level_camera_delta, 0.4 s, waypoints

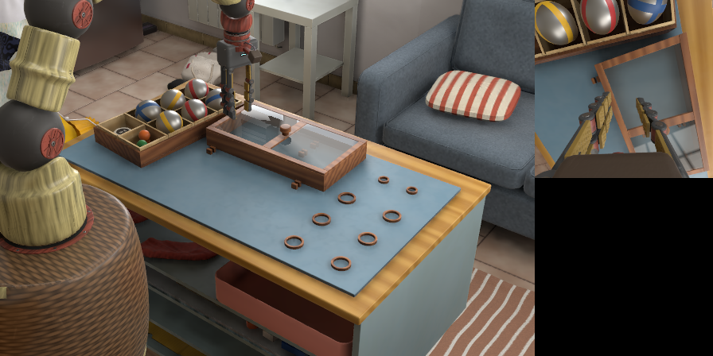R -77 912 1750, 0 100 0, 81 1 59, 43. Base. Camera 1045, 0 54 84, 100 0 0

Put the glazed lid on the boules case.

R619516483501543499500 B500500500
